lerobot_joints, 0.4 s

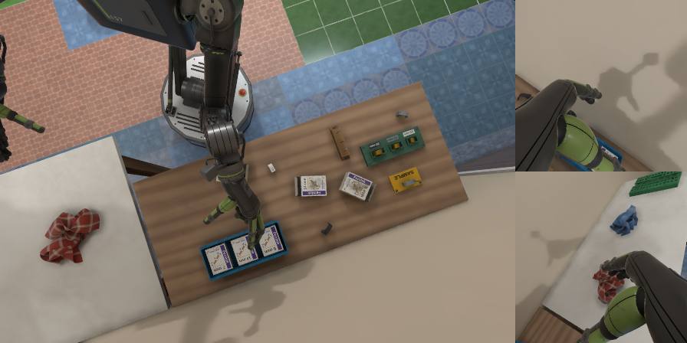R joints 68 54 -47 139 -136 88 -44, 471 -139 327, 52 69 -50, 74 -65 -14, 96, tips 15 -12 123, 21 106 124, 4 106 125, -13 107 122, -28 104 102. L joints 37 0 21 125 -15 -92 65, 538 381 292, 85 -19 -49, -20 -98 3, 96, tips 15 12 123, 23 -106 124, 6 -106 125, -10 -40 67, -21 -39 60. Torso joints 419. Base. Camera 430 421 974, -7 -2 -100, -27 96 0
{"right_j1.pos": 68.1, "right_j2.pos": 53.8, "right_j3.pos": -47.1, "right_j4.pos": 138.9, "right_j5.pos": -136.2, "right_j6.pos": 88.2, "right_j7.pos": -43.7, "right_grip.pos": 100, "right_thumb_x.pos": 14.9, "right_thumb_y.pos": -12.0, "right_thumb_z.pos": 123.1, "right_index_x.pos": 21.1, "right_index_y.pos": 105.7, "right_index_z.pos": 124.2, "right_middle_x.pos": 3.9, "right_middle_y.pos": 106.3, "right_middle_z.pos": 125.3, "right_ring_x.pos": -12.5, "right_ring_y.pos": 106.7, "right_ring_z.pos": 121.6, "right_little_x.pos": -28.2, "right_little_y.pos": 104.4, "right_little_z.pos": 102.2, "left_j1.pos": 37.3, "left_j2.pos": 0.5, "left_j3.pos": 21.0, "left_j4.pos": 124.9, "left_j5.pos": -15.4, "left_j6.pos": -92.4, "left_j7.pos": 65.4, "left_grip.pos": 100, "left_thumb_x.pos": 15.1, "left_thumb_y.pos": 12.3, "left_thumb_z.pos": 123.0, "left_index_x.pos": 23.2, "left_index_y.pos": -105.6, "left_index_z.pos": 124.3, "left_middle_x.pos": 5.9, "left_middle_y.pos": -106.2, "left_middle_z.pos": 125.3, "left_ring_x.pos": -9.6, "left_ring_y.pos": -39.9, "left_ring_z.pos": 66.6, "left_little_x.pos": -21.1, "left_little_y.pos": -39.2, "left_little_z.pos": 59.5, "t1.pos": 418.7, "forward.pos": 0.0, "left.pos": 0.0, "turn_left.pos": 0.0}

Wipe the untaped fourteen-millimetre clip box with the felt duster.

{"right_j1.pos": 68.2, "right_j2.pos": 53.7, "right_j3.pos": -47.1, "right_j4.pos": 138.8, "right_j5.pos": -136.2, "right_j6.pos": 88.2, "right_j7.pos": -43.7, "right_grip.pos": 100, "right_thumb_x.pos": 14.9, "right_thumb_y.pos": -12.0, "right_thumb_z.pos": 123.1, "right_index_x.pos": 21.1, "right_index_y.pos": 105.6, "right_index_z.pos": 124.3, "right_middle_x.pos": 3.9, "right_middle_y.pos": 106.3, "right_middle_z.pos": 125.3, "right_ring_x.pos": -12.6, "right_ring_y.pos": 106.7, "right_ring_z.pos": 121.6, "right_little_x.pos": -28.2, "right_little_y.pos": 104.3, "right_little_z.pos": 102.2, "left_j1.pos": 18.7, "left_j2.pos": 14.5, "left_j3.pos": 21.3, "left_j4.pos": 122.3, "left_j5.pos": 4.7, "left_j6.pos": -83.2, "left_j7.pos": 63.3, "left_grip.pos": 100, "left_thumb_x.pos": 15.1, "left_thumb_y.pos": 12.0, "left_thumb_z.pos": 123.1, "left_index_x.pos": 23.1, "left_index_y.pos": -105.7, "left_index_z.pos": 124.2, "left_middle_x.pos": 6.0, "left_middle_y.pos": -106.2, "left_middle_z.pos": 125.3, "left_ring_x.pos": -9.6, "left_ring_y.pos": -40.4, "left_ring_z.pos": 66.2, "left_little_x.pos": -20.9, "left_little_y.pos": -39.3, "left_little_z.pos": 59.6, "t1.pos": 418.0, "forward.pos": 0.0, "left.pos": -0.1, "turn_left.pos": 0.0}
